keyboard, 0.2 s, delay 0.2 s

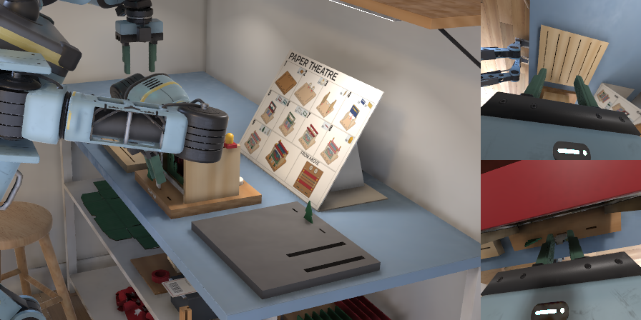R -167 700 1683, 25 96 12, 44 0 -90, 25. L -241 533 1990, -1 100 0, 90 1 43, 55. Base. Camera 1535, 1 36 93, 100 -3 0

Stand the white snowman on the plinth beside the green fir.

R> d2 f1 w1 x25
